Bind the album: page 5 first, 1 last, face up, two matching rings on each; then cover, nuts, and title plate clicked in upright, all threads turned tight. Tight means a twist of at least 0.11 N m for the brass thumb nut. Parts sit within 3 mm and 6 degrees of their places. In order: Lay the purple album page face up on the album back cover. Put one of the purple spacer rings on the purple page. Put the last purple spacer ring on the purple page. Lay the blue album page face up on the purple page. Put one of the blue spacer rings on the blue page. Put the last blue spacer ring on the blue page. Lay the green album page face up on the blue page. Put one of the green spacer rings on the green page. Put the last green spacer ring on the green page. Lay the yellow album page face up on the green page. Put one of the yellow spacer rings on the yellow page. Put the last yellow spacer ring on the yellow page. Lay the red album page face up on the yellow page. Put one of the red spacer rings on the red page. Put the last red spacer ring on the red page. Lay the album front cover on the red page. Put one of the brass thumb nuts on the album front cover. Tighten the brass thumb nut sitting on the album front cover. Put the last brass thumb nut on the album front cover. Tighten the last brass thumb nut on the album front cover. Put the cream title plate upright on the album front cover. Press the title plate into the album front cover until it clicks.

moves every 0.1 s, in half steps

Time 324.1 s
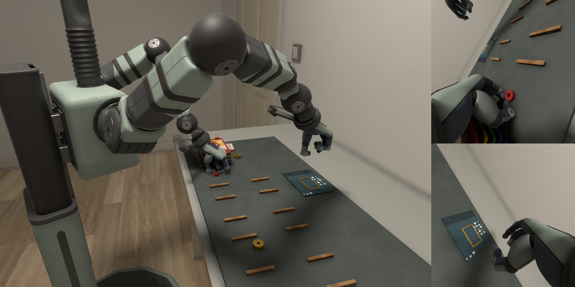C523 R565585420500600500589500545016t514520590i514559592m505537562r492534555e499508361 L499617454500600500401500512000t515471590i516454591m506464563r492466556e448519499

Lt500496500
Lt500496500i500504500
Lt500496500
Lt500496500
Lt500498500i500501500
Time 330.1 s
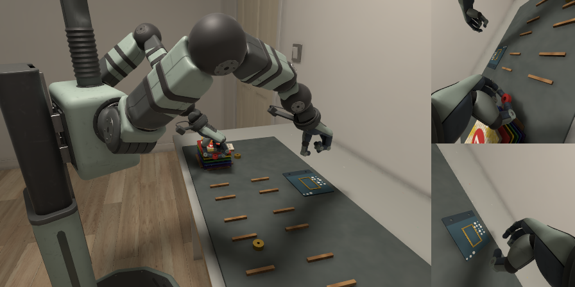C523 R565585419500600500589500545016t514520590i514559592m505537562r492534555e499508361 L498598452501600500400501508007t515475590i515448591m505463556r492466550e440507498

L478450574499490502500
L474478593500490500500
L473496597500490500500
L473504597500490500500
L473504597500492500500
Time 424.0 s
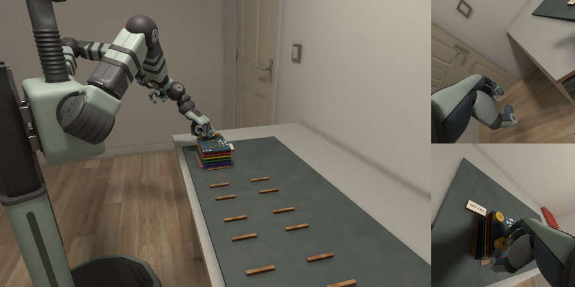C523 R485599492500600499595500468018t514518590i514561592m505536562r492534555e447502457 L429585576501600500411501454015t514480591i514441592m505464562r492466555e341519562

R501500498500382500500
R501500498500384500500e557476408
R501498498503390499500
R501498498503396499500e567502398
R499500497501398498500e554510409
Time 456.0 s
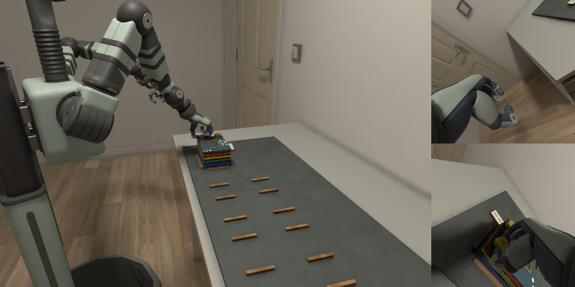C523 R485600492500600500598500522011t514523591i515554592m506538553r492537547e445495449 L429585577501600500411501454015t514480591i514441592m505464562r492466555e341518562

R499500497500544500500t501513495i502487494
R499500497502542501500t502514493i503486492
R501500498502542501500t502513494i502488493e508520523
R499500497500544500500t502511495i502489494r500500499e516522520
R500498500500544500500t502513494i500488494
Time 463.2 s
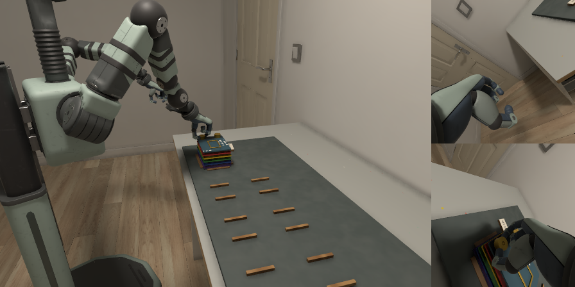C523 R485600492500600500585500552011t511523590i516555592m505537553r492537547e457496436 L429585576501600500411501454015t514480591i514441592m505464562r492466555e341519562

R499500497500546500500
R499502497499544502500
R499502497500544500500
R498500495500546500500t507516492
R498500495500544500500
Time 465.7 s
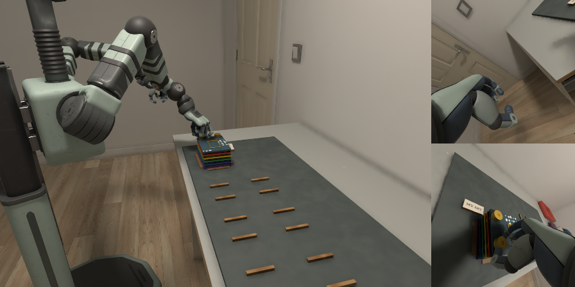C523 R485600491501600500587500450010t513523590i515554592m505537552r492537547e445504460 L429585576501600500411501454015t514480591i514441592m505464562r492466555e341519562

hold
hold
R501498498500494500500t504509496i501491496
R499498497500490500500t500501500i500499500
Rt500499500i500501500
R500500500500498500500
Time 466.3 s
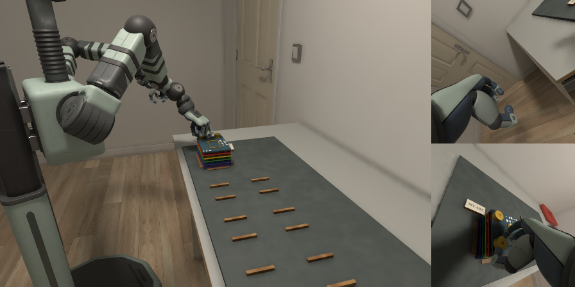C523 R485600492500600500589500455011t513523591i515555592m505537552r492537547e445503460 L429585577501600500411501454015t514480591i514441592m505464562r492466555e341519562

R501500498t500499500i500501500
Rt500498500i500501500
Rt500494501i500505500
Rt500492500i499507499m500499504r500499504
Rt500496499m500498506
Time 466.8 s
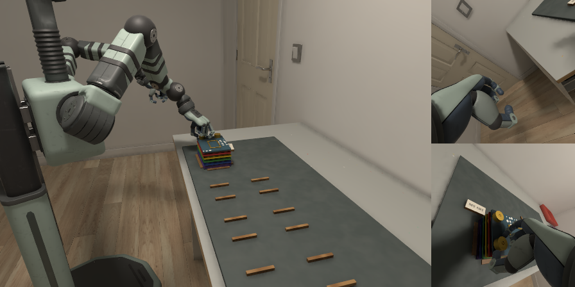C523 R485600492500600500589499455021t513516591i515562592m505537554r492536548e445503460 L429585577501600500411501454015t514480591i514441592m505464562r492466555e341519562

Rt500499499i498502499m500498506r500499504
Ri499500500m500500505r500499504
Rm500501504r500499504
Rr500499504
Rm500501502
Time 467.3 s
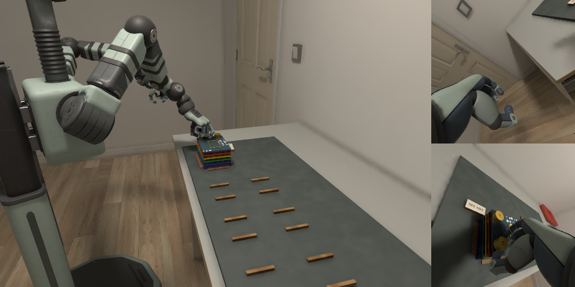C523 R485600492500600500589499455021t513516590i514562591m505536562r492534555e445503460 L429585577501600500411501454015t514480591i514441592m505464562r492466555e341519562

hold
hold
R501484498
R504472500500498500500
R522466510502490501500
R543472521502480501500t500498500i500502500
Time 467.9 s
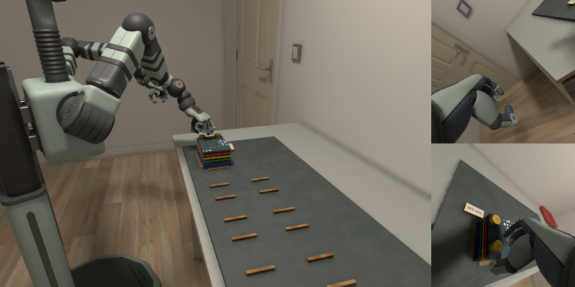C523 R487595493500600500590500457021t513516590i514562591m505537562r492534555e444501458 L429585577501600500411501454015t514480591i514441592m505464562r492466555e341519562

R566482534500470500500t500497500i500503500
R578498540500462500500
R578522540500458500500
R569546535501456498500
R554562527501458498500
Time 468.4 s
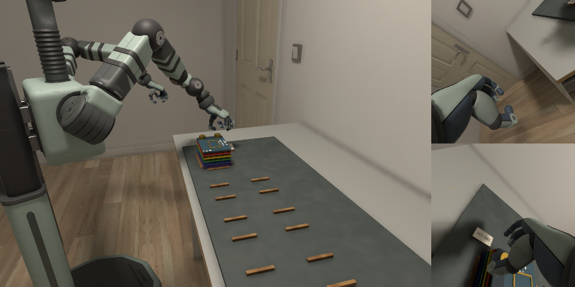C523 R505598503500600499599500489026t513513590i514565591m505537562r492534555e452506459 L429585577501600500411501454015t514480591i514441592m505464562r492466555e341519562

R540568519503464499500
R526558514502474501500
R518542510500486500500
R510522503501494498500
hold
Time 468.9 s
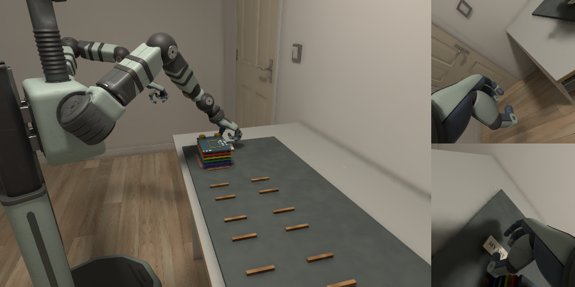C523 R512611507500600500600500509026t513513590i514565591m505537562r492534555e459515461 L429585577501600500411501454015t514480591i514441592m505464562r492466555e340519562

hold
hold
R497508496
R496520498
R496524498
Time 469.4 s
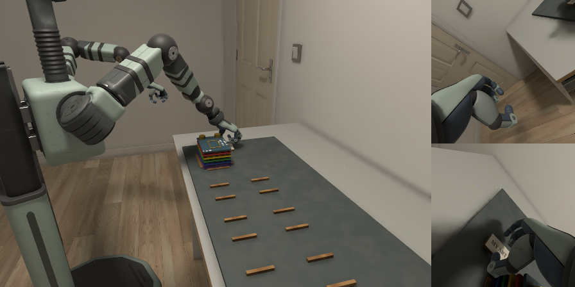C523 R512613506500600500600500509026t513513590i514565591m505537562r492534555e459516461 L429585576501600500411501454015t514480591i514441592m505464562r492466555e340519562

R499520497500498500500t500501500i500498500
R499514497t500504500i500495500
R499506497
Ri501495500
R499500497t501502500i501495500
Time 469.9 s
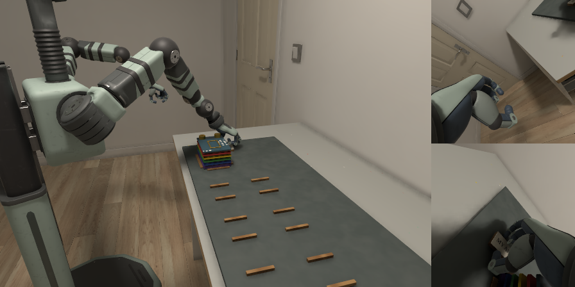C523 R512616507500600500599500510020t513516590i514560591m505537562r492534555e460518462 L429585577501600500411501454015t514480591i514441592m505464562r492466555e340519562

Rt501502500i501495500
Rt500502500i500495500
Rt500501500i500499500
Rt500504499i500497498m500500498r500500498
Rt500506498i501494497m500500497
Rr500500497
R499496497t501507498i502491497m500500497
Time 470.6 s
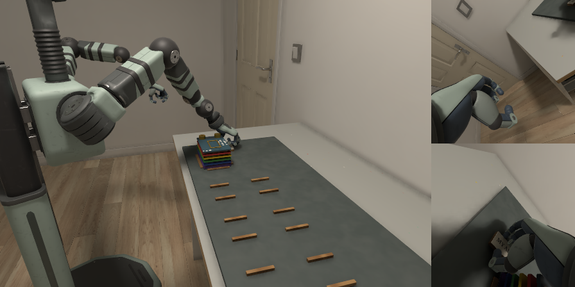C523 R512616507500600500599500510016t514519590i514557591m505537560r492534553e460518462 L429585577501600500411501454015t514480591i514441592m505464562r492466555e340519562

R499482497r500500498
R499464497i501491497m500500497r500500498
R499438497500498500500r500500498
R497420494500496500500
R489408478502494501500t500507497m500500498r500500498
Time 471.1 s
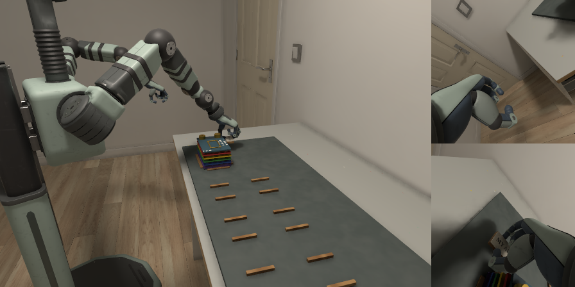C523 R511605506500600500599500512016t514519591i514557592m505537556r492534550e457511459 L429585577501600500411501454015t514480591i514441592m505464562r492466555e340519562

R479412459500492500500
R466442433500490500500
R453476415500490500500m500500498r500501498
R450500407500492500500
R452508412499494502500
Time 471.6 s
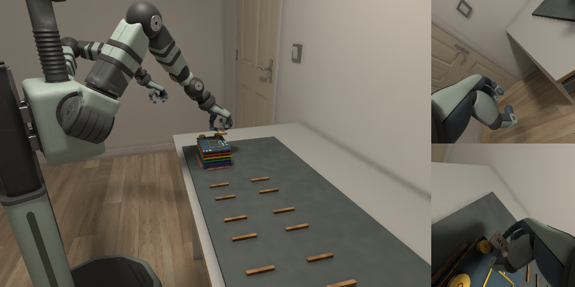C523 R503593492500600500598500519016t514519591i514557592m505537554r492535548e452495442 L429585576501600500411501454015t514480591i514441592m505464562r492466555e341519562

R461510429499496502500
R471510448
R486508472
hold
hold
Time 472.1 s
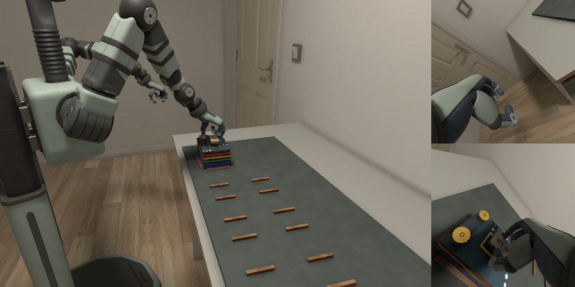C523 R496595479500600500598500521016t514519591i514557592m505537553r492535547e451492436 L429585576501600500411501454015t514480591i514441592m505464562r492466555e341519562

hold
R499504497500496500500
R497510496499494502500t499507497m500501499r500501500
R497512496
R499510497499496502500
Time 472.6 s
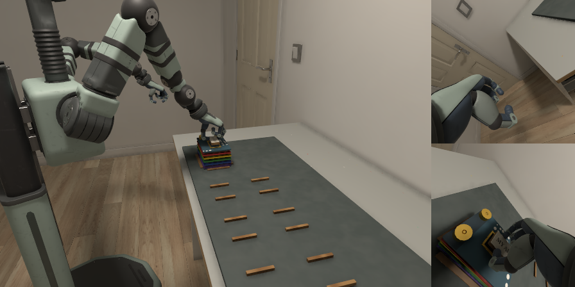C523 R496597479499600499597501524016t514519591i514557592m505538552r492536547e452492436 L429585576501600500411501454015t514480591i514441592m505464562r492466555e341519562

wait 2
R499498497500500500500
hold
R499500497
R499502497500504500500
R497504496500506500500
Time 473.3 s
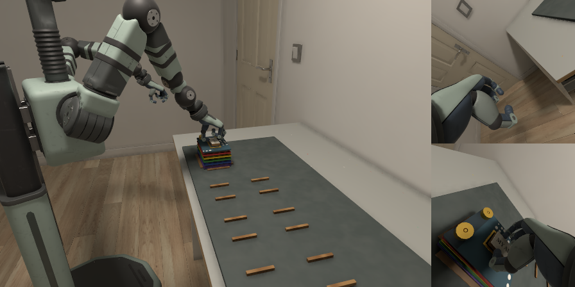C523 R496598478498600499597502524016t514519591i514557592m505538552r492536547e453493436 L429585576501600500411501454015t514480591i514441592m505464562r492466555e341519562

R499504497
R499504497500502500500
hold
hold
R499500497
R499502497t499505498i501493497
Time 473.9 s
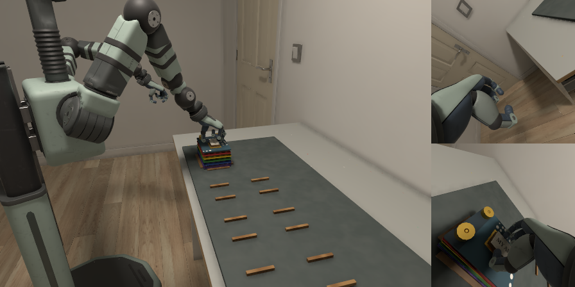C523 R496599479498600498598502522016t514519591i514557592m505538552r492536547e453493437 L429585577501600500411501454015t514480591i514441592m505464562r492466555e341519562

Rt500502499i501498499
Rt500499500i500501500
hold
Rt500498500
Ri500501500
Rt499496500i499503500
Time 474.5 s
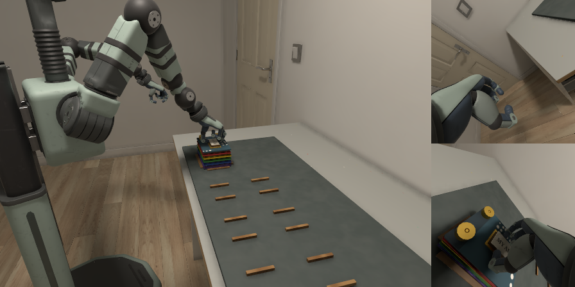C523 R496599479498600498598502522019t513517591i514559592m505538552r492536547e453494438 L429585577501600500411501454015t514480591i514441592m505464562r492466555e341519562

Rt499495500i499505500
Rt500497500m500499502r500499502
R499498497t501500500m500499506r500499504
Rm500499507r500498505
R499490497m500499506r500499505
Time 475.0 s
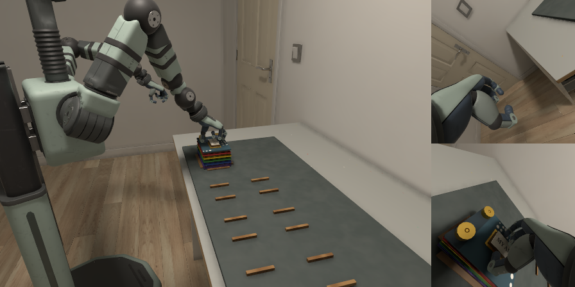C523 R496599478498600498598502522024t514514591i513564592m505537558r492534552e453494438 L429585577501600500411501454015t514480591i514441592m505464562r492466555e341519562

R500484496t500502500i500498500m500500505r500499505
R502486488503500499500t500505500i501494500
R502492480504500497500t501508500
Rt501509500i501494500
Rt501504500i501494500
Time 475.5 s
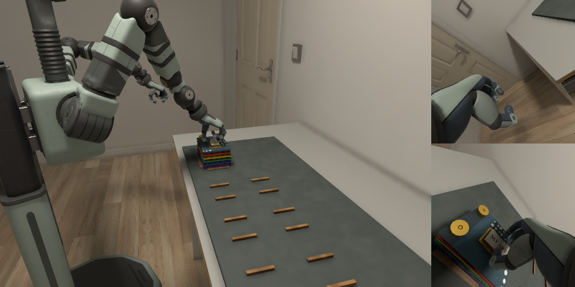C523 R496597476500600500598500522012t514523591i514557592m505537562r492534556e452492434 L429585576501600500411501454015t514480591i514441592m505464562r492466555e341519562

R501502498t500500499
Rt500499500
Rt500501500
Rt500501500
Rt500502499i500497499m500500499r500500499
R499500497t500501500i500500499m499500500r499500500
R499502497t500501500
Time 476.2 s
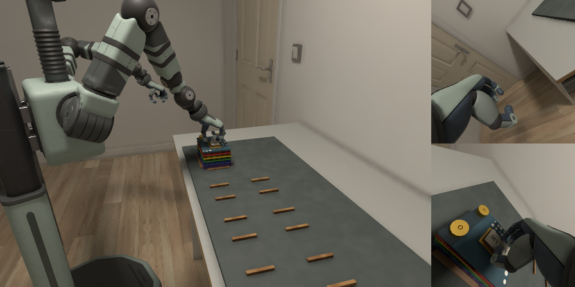C523 R496597476500600500598500522008t515524590i515552591m505537562r492534555e453492435 L429585576501600500411501454015t514480591i514441592m505464562r492466555e341519562

R499506497t500501500i500501500m500500501
R499510497
R499514497r501500500
R499516497
R500518496i499500501
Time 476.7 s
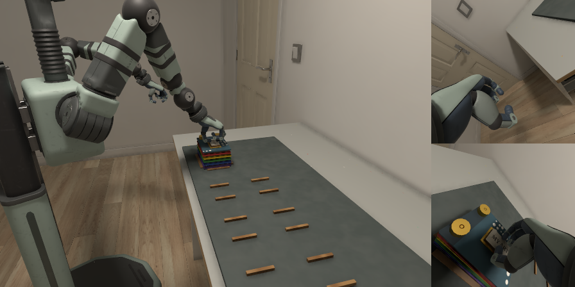C523 R496598476500600500598500522007t514525589i515553590m505537563r492534556e453493436 L429585576501600500411501454015t514480591i514441592m505464562r492466555e341519562

R500520496t500502500
R500520496t500504500i500497500m500500498r500500498
R500522496t501507499i501494499m500500497
Rr500500497
R497524496m500500497
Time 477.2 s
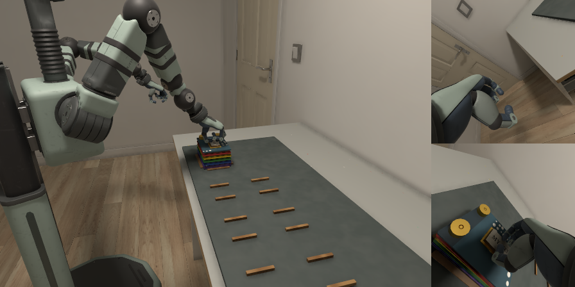C523 R497599476501600501598499522002t515529588i516550589m505537560r492534553e454493436 L429585576501600500411501454015t514480591i514441592m505464562r492466555e341518562

R496522495m500500497r500500498
Rt500501501i500498501r500500498
R494522494i500499502m500500497r500500498
Rt500499502i500500502r500500498
Rt500498503m500500498r500500498
Rt500497503i499501503m500501499r500501499
R501500498500500500500i499502503m500500501
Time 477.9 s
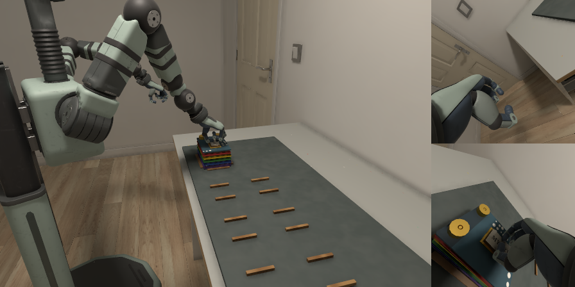C523 R497599476501600501598499522000t515531587i516550588m505537555r492534549e454494436 L429585576501600500411501454015t514480591i514441592m505464562r492466555e341519562

R499492493499500502500t500496503m500500502r500501502
R498482487m500500503
R503462474499498502500i500502501m500500503r500500503
R510442460i500501501r500499502
R518436446t499494502i499505502m500500502r500499502
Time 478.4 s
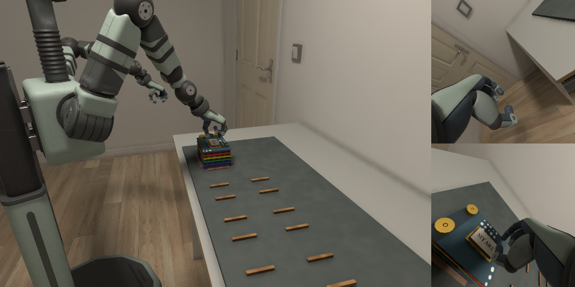C523 R498590471500600500597500522006t515527590i515552591m505537559r492534552e451489428 L429585577501600500411501454015t514480591i514441592m505464562r492466555e340519562

R524440438t499487504i498513503m500500503r500499502
R528444436t498482504i498518502m500500503r500500503
R528444436t499487502i499515501e489494416
R524450443t499491500i499508500e522520392
R519456449m500500501e562554374
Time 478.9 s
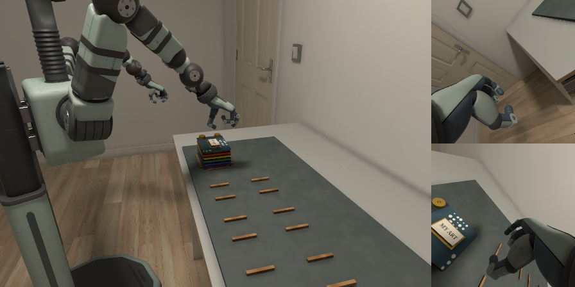C523 R505576456500600500597500523034t513508594i513571594m505537562r492534556e449487403 L429585577501600500411501454015t514480591i514441592m505464562r492466555e341519562

R517466457e564564394
R515472465e544552431
R506484481e524530468
hold
hold
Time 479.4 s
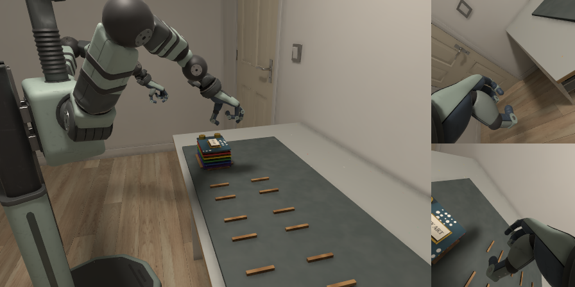C523 R507571450500600500597500522035t513507593i512572594m505537562r492534556e459498386 L429585576501600500411501454015t514480591i514441592m505464562r492466555e341518562

hold
hold
hold
R499500497
hold
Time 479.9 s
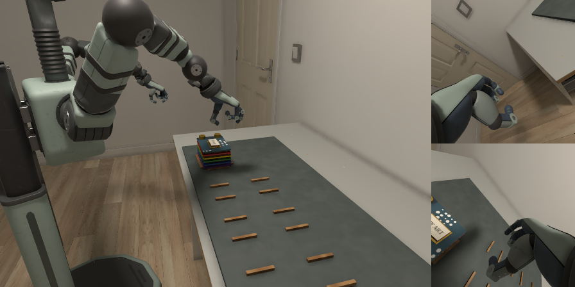C523 R507571450500600500597500522035t513507593i512572594m505537562r492534556e459498386 L429585576501600500411501454015t514480591i514441592m505464562r492466555e341518562

hold
hold
hold
hold
hold
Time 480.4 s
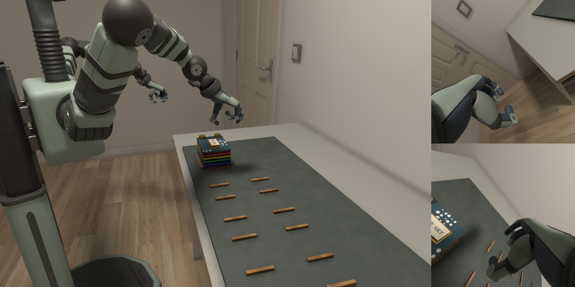C523 R507571450500600500597500522035t513507593i512572594m505537562r492534556e459498386 L429585576501600500411501454015t514480591i514441592m505464562r492466555e341518562

done
